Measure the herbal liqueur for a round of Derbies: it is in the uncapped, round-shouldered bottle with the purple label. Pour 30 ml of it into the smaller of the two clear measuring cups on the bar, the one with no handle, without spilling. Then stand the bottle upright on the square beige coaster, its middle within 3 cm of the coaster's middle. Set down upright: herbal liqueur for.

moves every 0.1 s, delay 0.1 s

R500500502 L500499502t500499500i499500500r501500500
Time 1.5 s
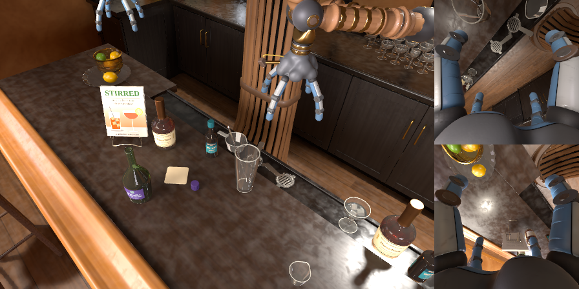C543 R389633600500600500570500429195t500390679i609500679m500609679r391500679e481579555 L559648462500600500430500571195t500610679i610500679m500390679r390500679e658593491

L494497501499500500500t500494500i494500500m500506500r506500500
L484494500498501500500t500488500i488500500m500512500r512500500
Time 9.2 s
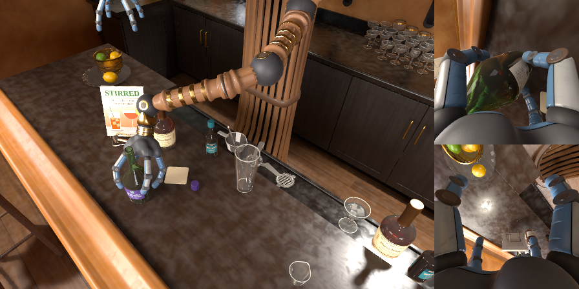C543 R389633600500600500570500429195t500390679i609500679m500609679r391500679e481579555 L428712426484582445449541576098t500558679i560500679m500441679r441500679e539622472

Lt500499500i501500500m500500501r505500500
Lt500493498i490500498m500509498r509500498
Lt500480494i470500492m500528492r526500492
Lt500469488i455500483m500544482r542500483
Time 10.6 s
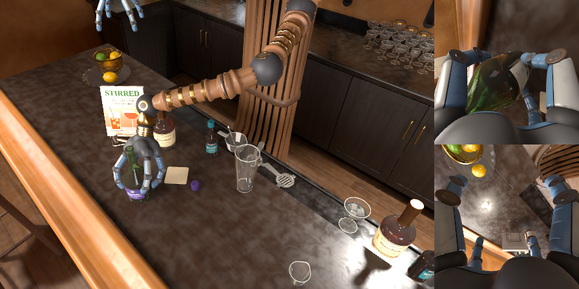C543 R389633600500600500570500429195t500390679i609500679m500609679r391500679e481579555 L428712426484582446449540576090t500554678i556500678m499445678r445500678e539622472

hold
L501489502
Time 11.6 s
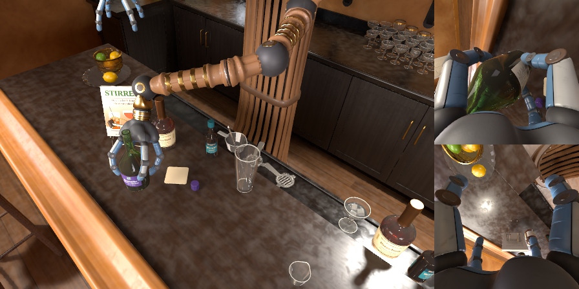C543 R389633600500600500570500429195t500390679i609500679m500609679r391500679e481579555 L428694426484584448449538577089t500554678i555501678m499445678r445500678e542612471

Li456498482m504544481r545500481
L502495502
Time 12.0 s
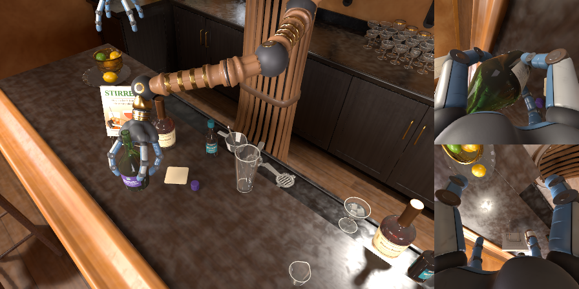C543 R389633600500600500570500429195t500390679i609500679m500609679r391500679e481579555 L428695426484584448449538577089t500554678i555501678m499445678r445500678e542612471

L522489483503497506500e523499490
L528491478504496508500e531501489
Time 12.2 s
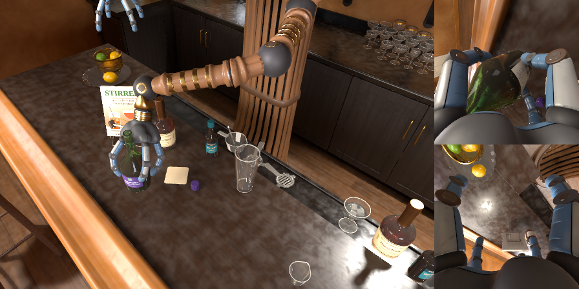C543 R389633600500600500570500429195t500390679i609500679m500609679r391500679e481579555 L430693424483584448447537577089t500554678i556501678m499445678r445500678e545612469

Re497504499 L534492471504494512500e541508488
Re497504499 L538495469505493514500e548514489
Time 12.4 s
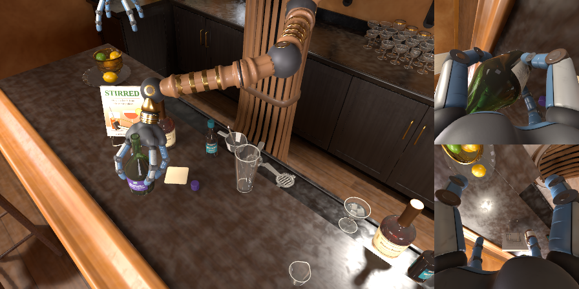C543 R389633600500600500570500429195t500390679i609500679m500609679r391500679e481579555 L436692418480584450443531576089t500554678i556501678m499445678r445500678e553611467

L540496467506492515500e549515491
L538499469506492516500e546519494
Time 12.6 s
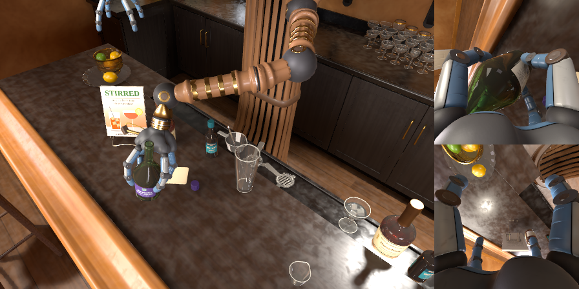C543 R389633600500600500570500429195t500390679i609500679m500609679r391500679e481579555 L444691411474584452436522574089t500554678i555501678m499445678r445500678e565614464

L536498470506492516500e543521497
L535499472506492516500e540523500
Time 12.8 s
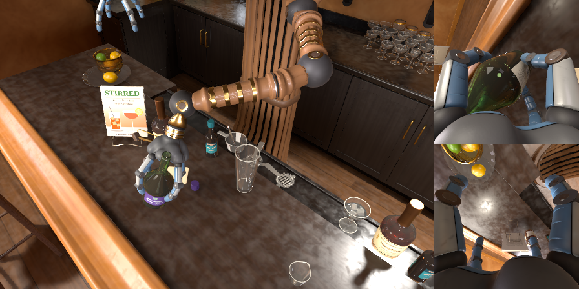C543 R389633600500600500570500429195t500390679i609500679m500609679r391500679e481580555 L452692403467582454429510570089t500554678i555501678m499445678r445500678e576617462

L535500473505492515500e538525503
L534501473505492515500m505544481r545502481e535524505
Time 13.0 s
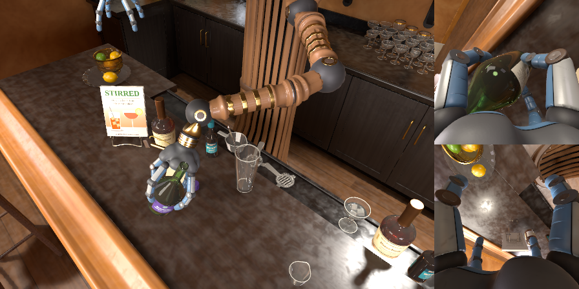C543 R389633600500600500570500429195t500390679i609500679m500609679r391500679e481579555 L460693396460580456425498566089t500554678i555501678m499445678r445500678e587622462

L533501474506492516500e531524506
L533500473506492516500e527524507
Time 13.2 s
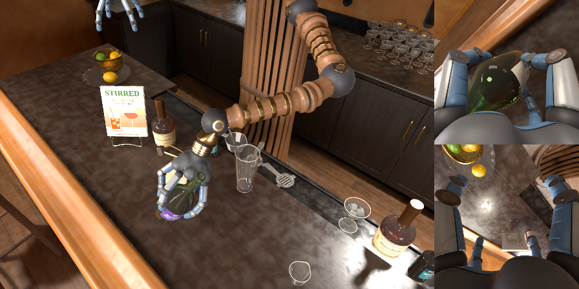C543 R389633600500600500570500429195t500390679i609500679m500609679r391500679e481579555 L467694390453577457422486561089t500554678i555501678m499445678r445500678e595627464

L533501474505492516500e525526509
L534501473505492516500e521526509
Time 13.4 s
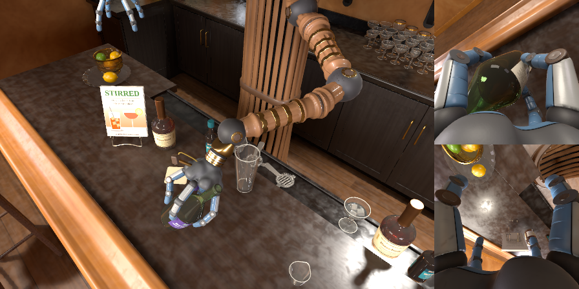C543 R389633600500600500570500429195t500390679i609500679m500609679r391500679e481579555 L474695383447573458420474555089t500554678i555501678m499445678r445500678e603632465

L534502473505492515500e517526510
L535502472506492515500e512526510
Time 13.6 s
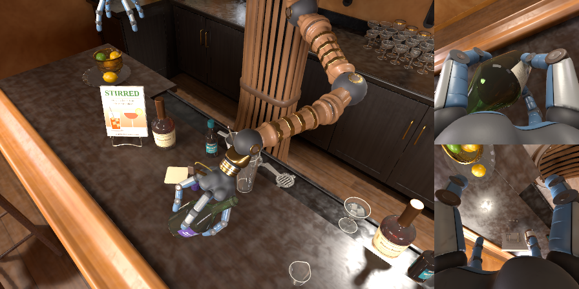C543 R389633600500600500570500429195t500390679i609500679m500609679r391500679e481579555 L481696377441568457421462548089t500554678i555500678m499445678r445500678e609638468

L535504472506492516500e509527511
L536506471505491516500e504527510
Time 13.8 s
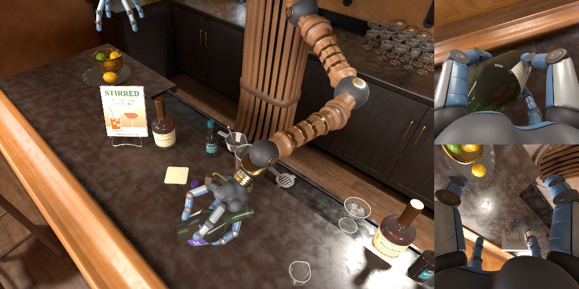C543 R389633600500600500570500429195t500390679i609500679m500609679r391500679e481579555 L488697370436563457424450541089t500554678i555500678m499445678r445500678e613644470

L537508470505492514500e497528510
L537509471505493513500e490527507
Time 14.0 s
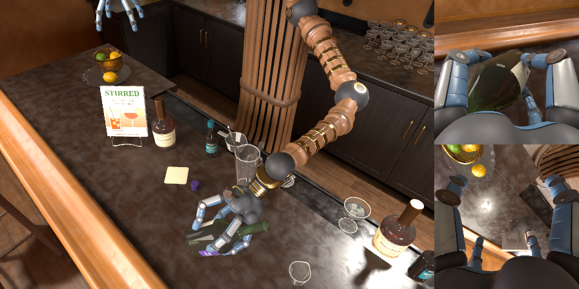C543 R389633600500600500570500429195t500390679i609500679m500609679r391500679e481579555 L496699363431557455428439534089t500553678i555500678m499445678r445500678e615650473

L532511475504493511500e487523506
L525511480502494509500e483518502
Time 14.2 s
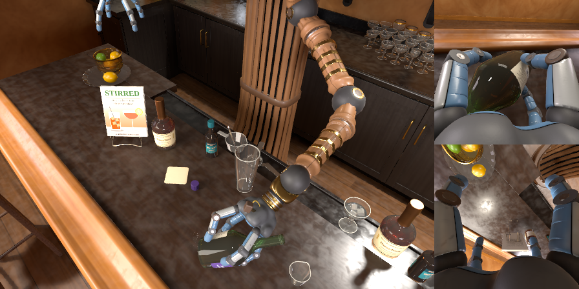C543 R389633600500600500570500429195t500390679i609500679m500609679r391500679e480579555 L504701356428552454433431527089t500553678i555500678m499445678r445499678e614656475

L518509486501496506500t500470489i456498482m505546480e482512500
L512506492501497504500t500468488i454500481m500547480r546501480e485506499
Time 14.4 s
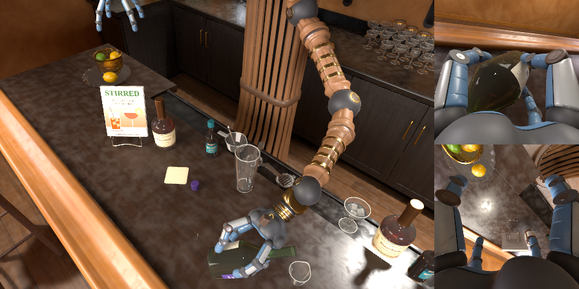C543 R389633600500600500570500429195t500390679i609500679m500609679r391500679e480579555 L510705350426548453437425523089t500553678i555500678m500444678r445499678e612660477

L506500498e490501498
Le492499497
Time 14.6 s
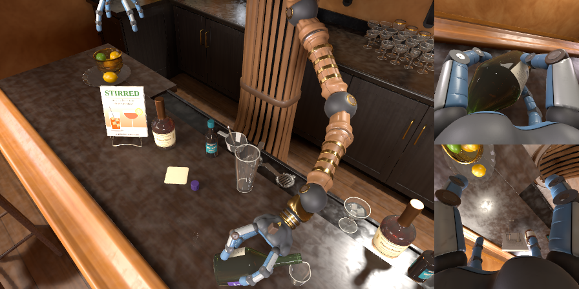C543 R389633600500600500570500429195t500390679i609500679m500609679r391500679e480579555 L512707348425546452439423521089t500553678i555500678m500444678r445499678e610662477

L500495503
hold
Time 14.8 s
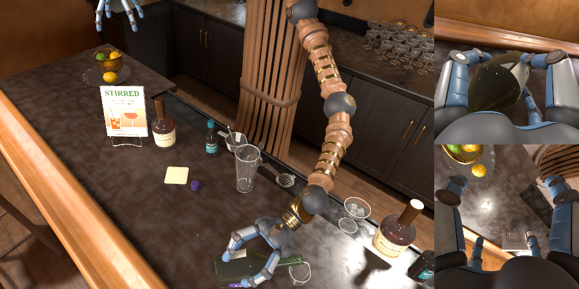C543 R389633600500600500570500429195t500390679i609500679m500609679r391500679e480579555 L513708347425545451440423520089t500552678i555499678m498444678r445499678e609662477

L500496503
hold
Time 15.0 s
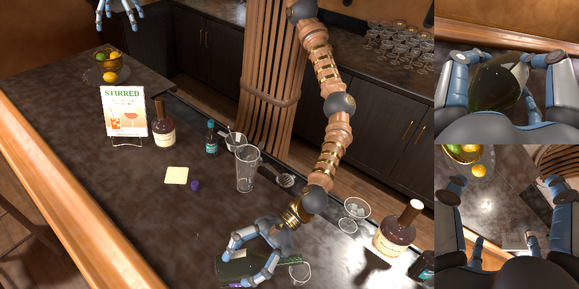C543 R389633600500600500570500429195t500390679i609500679m500609679r391500679e480579555 L513708347425545451440423520089t500552678i554499678m498444678r445499678e609662477

hold
hold
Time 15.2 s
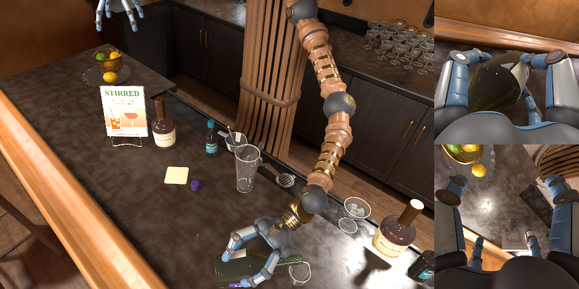C543 R389633600500600500570500429195t500390679i609500679m500609679r391500679e480579555 L513708347425545451440423520089t500552678i554499678m498444678r445499678e609662477

hold
hold
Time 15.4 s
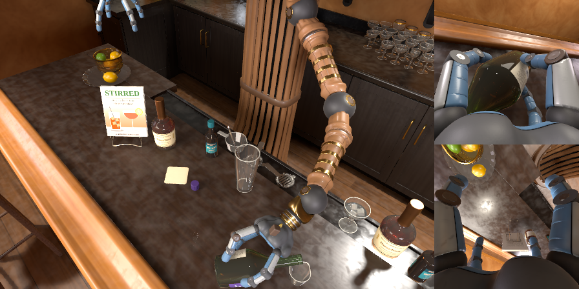C543 R389633600500600500570500429195t500390679i609500679m500609679r391500679e480579555 L513708347425545451440423520089t500552678i554499678m498444678r445499678e609662477

hold
hold
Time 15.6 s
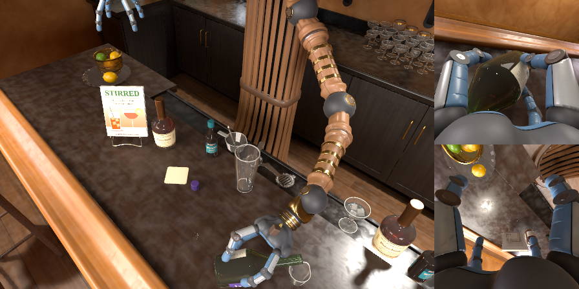C543 R389633600500600500570500429195t500390679i609500679m500609679r391500679e480579555 L513708347425545451440423520089t500552678i554499678m498444678r445499678e609662477

hold
hold
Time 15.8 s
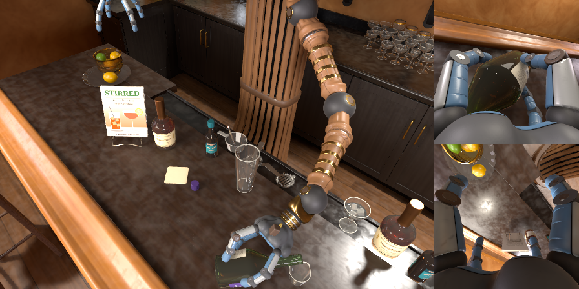C543 R389633600500600500570500429195t500390679i609500679m500609679r391500679e480579555 L513708347425545451440423520089t500552678i554499678m498444678r445499678e609662477

hold
hold
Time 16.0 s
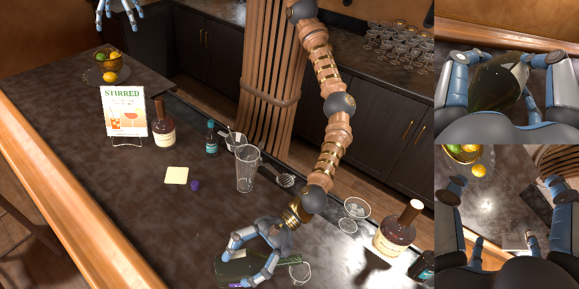C543 R389633600500600500570500429195t500390679i609500679m500609679r391500679e480579555 L513708347425545451440423520089t500552678i554499678m498444678r445499678e609662477

hold
hold
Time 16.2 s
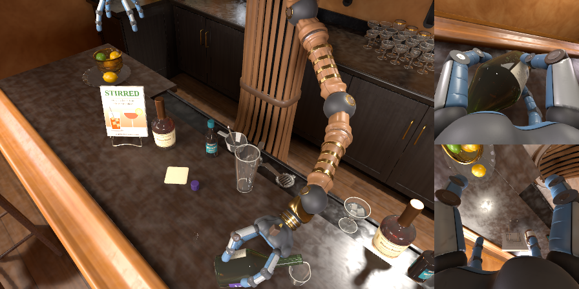C543 R389633600500600500570500429195t500390679i609500679m500609679r391500679e480579555 L513708347425545451440423520089t500552678i554499678m498444678r445499678e609662477

L501495503500501500500
L502496503500502501500
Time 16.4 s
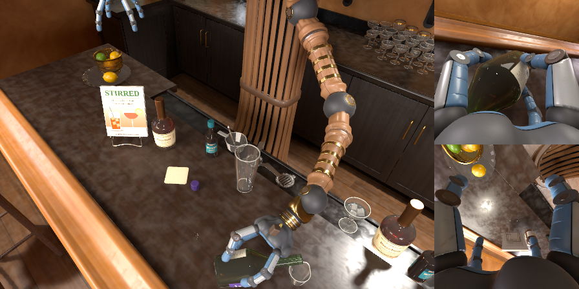C543 R389633600500600500570500429195t500390679i609500679m500609679r391500679e480579555 L513708347425545451440423520089t500552678i554499678m498444678r445499678e609662477

L501496503500501502500
L501496503500500503500
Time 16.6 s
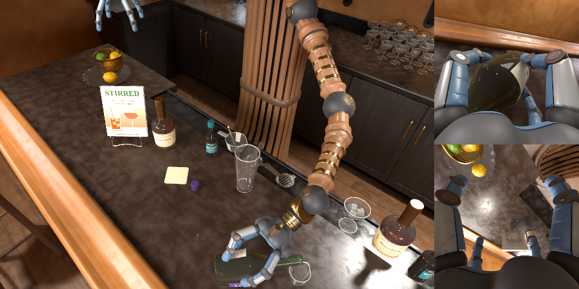C543 R389633600500600500570500429195t500390679i609500679m500609679r391500679e480579555 L513708347424545453441422521089t500552678i554499678m498444678r445499678e608663477

L500495503499500504500
L500495503499500505500
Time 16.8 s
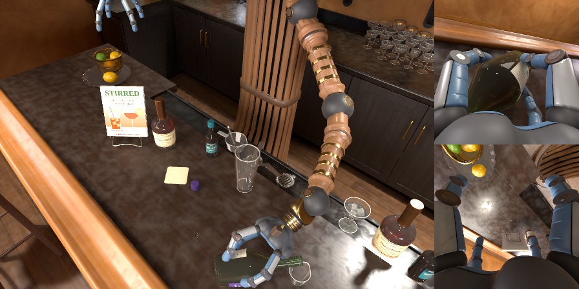C543 R389633600500600500570500429195t500390679i609500679m500609679r391500679e480579555 L513708347423543453443421521089t500552678i554499678m498444678r445499678e608664477

L500494503500500505500
L501494503500500504500
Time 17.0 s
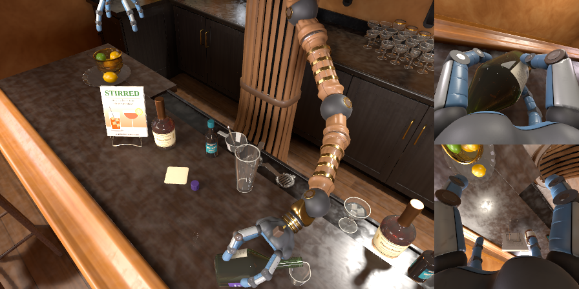C543 R389633600500600500570500429195t500390679i609500679m500609679r391500679e480579555 L513707347422540453446419521089t500552678i554499678m498444678r445499678e607665478

L500493502499500503500
L500494503
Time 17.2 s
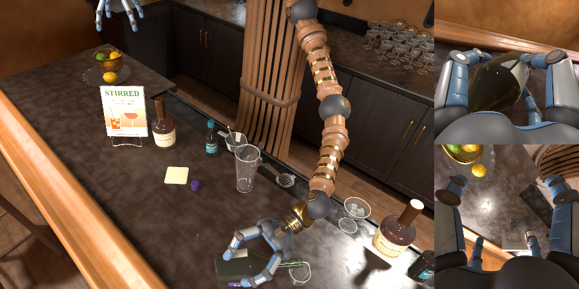C543 R389633600500600500570500429195t500390679i609500679m500609679r391500679e480579555 L513707347420537453449417521089t500552678i554499678m498444678r445499678e606666479

L500495503500500501500
L501495503500499501500
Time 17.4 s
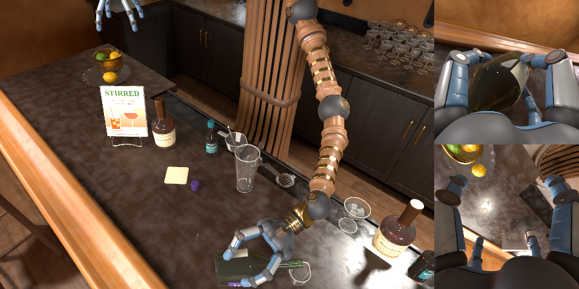C543 R389633600500600500570500429195t500390679i609500679m500609679r391500679e480579555 L513707347420536453450416521089t500552678i554499678m498444678r445499678e606667479

hold
hold
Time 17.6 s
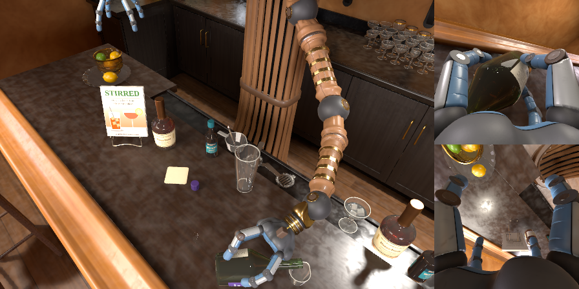C543 R389633600500600500570500429195t500390679i609500679m500609679r391500679e480579555 L513706347419535452451415521089t500552678i554499678m498444678r445499678e606667479

hold
hold
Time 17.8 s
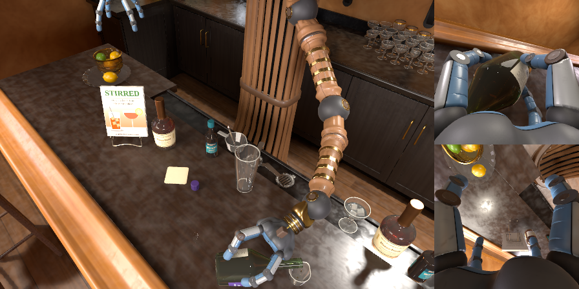C543 R389633600500600500570500429195t500390679i609500679m500609679r391500679e480579555 L513706347420535452451415521089t500552678i554499678m498444678r445499678e606668479

hold
L500495504
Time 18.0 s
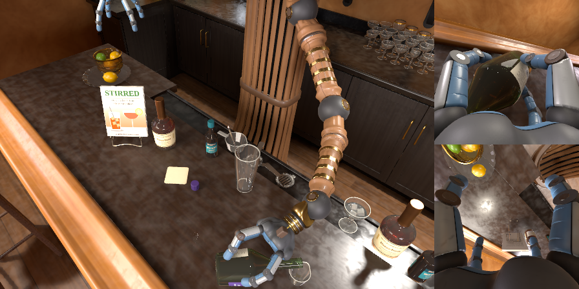C543 R389633600500600500570500429195t500390679i609500679m500609679r391500679e480579555 L513706347420535452451415521089t500552678i554499678m498444678r445499678e606668479

L500494504
hold
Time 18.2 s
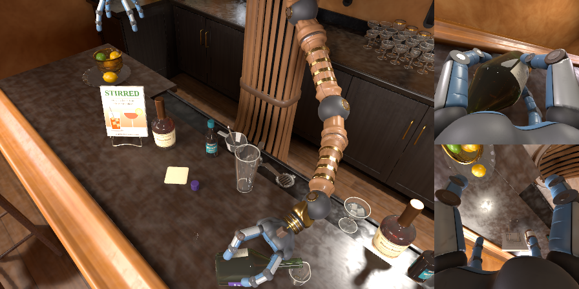C543 R389633600500600500570500429195t500390679i609500679m500609679r391500679e480579555 L513706347420535452451415521089t500552678i554499678m498444678r445499678e606668479

hold
hold
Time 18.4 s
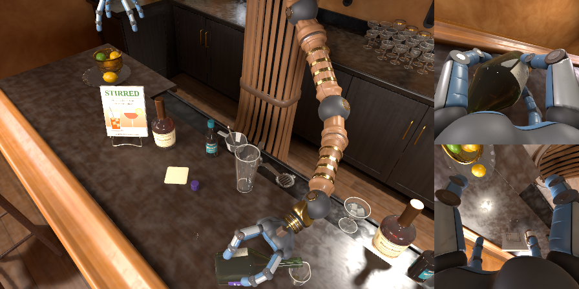C543 R389633600500600500570500429195t500390679i609500679m500609679r391500679e480579555 L513706347420535452451415521089t500552678i554499678m498444678r445499678e606668479

hold
hold
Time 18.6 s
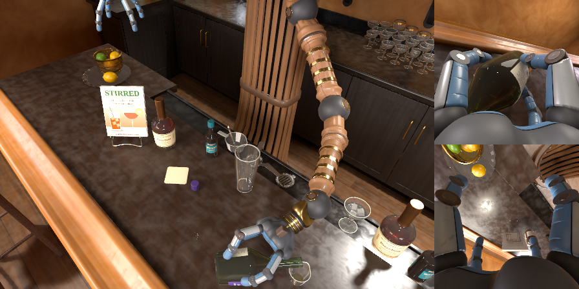C543 R389633600500600500570500429195t500390679i609500679m500609679r391500679e480579555 L513706347420535452451415521089t500552678i554499678m498444678r445499678e606668479

hold
hold
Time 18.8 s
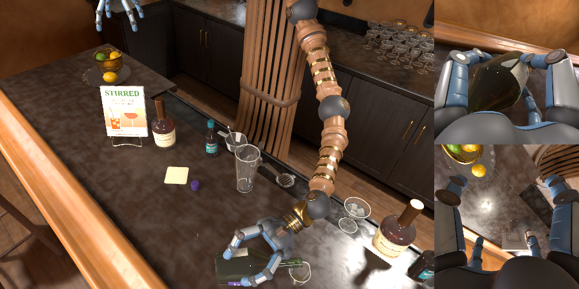C543 R389633600500600500570500429195t500390679i609500679m500609679r391500679e480579555 L513706347420535452451415521089t500552678i554499678m498444678r445499678e606668479

hold
hold
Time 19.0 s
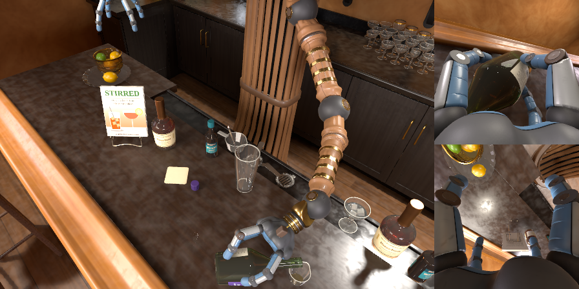C543 R389633600500600500570500429195t500390679i609500679m500609679r391500679e480579555 L513706347420535452451415521089t500552678i554499678m498444678r445499678e606668479

L500495503500500501500
hold
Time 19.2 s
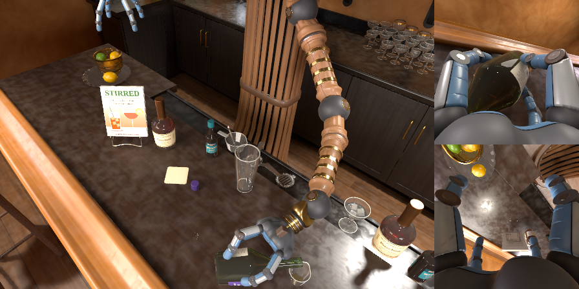C543 R389633600500600500570500429195t500390679i609500679m500609679r391500679e480579555 L513706347420535452451415521089t500552678i554499678m498444678r445499678e606668479

hold
L501495503499500500500
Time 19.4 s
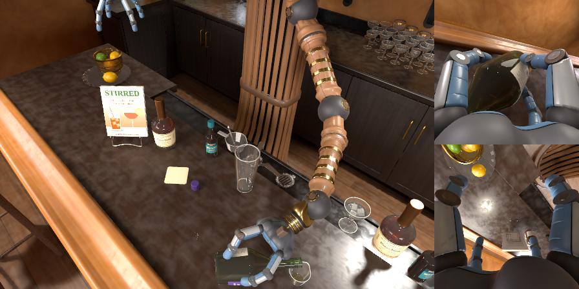C543 R389633600500600500570500429195t500390679i609500679m500609679r391500679e480579555 L512706347419534452452415521089t500552678i554499678m498444678r445499678e606668480

hold
hold
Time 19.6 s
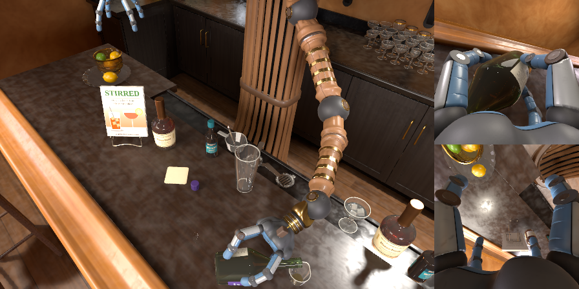C543 R389633600500600500570500429195t500390679i609500679m500609679r391500679e480579555 L512706347419534452452415521089t500552678i554499678m498444678r445499678e606668480

hold
hold
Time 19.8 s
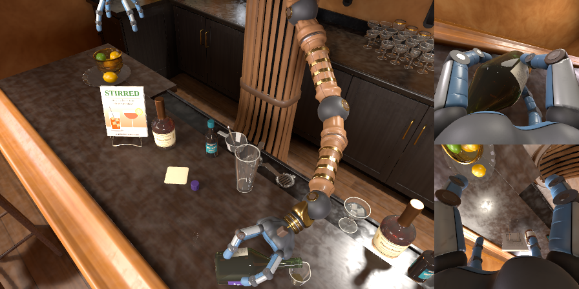C543 R389633600500600500570500429195t500390679i609500679m500609679r391500679e480579555 L513706347419534452452415521089t500552678i554499678m498444678r445499678e606668480

hold
hold
